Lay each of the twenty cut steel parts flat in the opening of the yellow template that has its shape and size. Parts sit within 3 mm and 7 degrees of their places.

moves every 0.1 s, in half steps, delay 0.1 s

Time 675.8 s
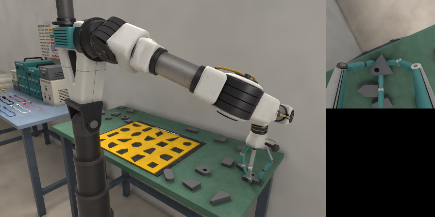C518 R595638454499600500400499505039t500475698i522514699m478514699e546534385

R494468501500498498500
R487456509500492498500
R472452519500480498500
R446454542498460500500
R420462563498440500500
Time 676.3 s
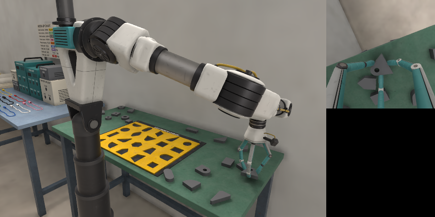C518 R591631456500600500400500495039t500474698i522514699m478514699e546531383

R392474586500420502500
R376484598500408500500
R364492605500400502500
R363494609500396500500
R363494611500396500500
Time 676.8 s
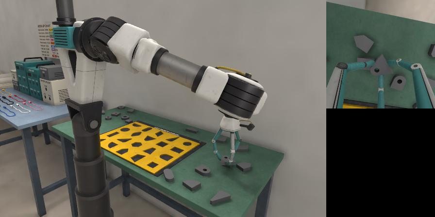C518 R564629478500600500428500430039t500475698i522514699m478514699e548535391

R361496609500396500500e515536581
R361496609500396502500
R361496609500394502500
R363496609500394502500
R363494609500394500500
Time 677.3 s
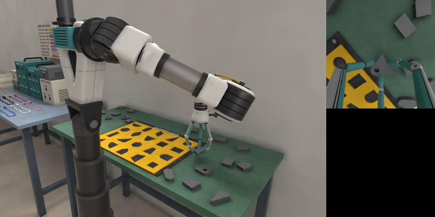C518 R539629498500600500488500401039t500475698i522514699m478514699e550544412

R363494609502396500500
R361496607500396500500
R361496609500396500500
R361496609500394500500
R363496609502394500500t500525493m535479485
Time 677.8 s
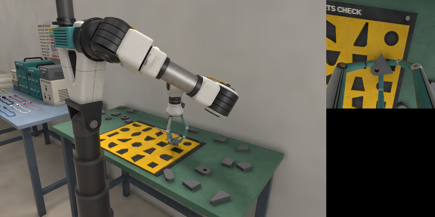C518 R510629521500600499559499420039t500475698i522514699m478514699e547550441

R365496607502396500500
R374498600502404500500
R387502589500414500500
R412510566500434500500t500525492i466481485m533479485
R438518545502454502500
